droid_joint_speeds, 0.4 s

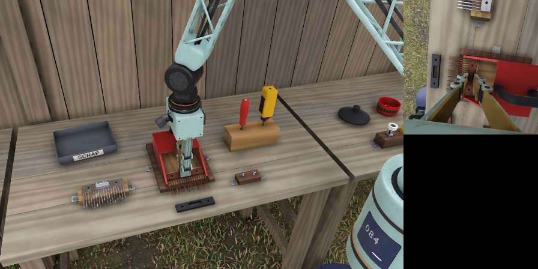R joints 36 42 117 0 21 -36, 581 -397 46, 0 0 -100, 0 -100 0, 17. Torso joints 149. Base. Camera 807 396 825, -26 -74 -61, -95 31 3

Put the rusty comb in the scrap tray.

[0.00, 0.00, 0.00, 0.00, 0.00, 0.00, 1.00, 0.000, 0.000, 0.000, 0.000]
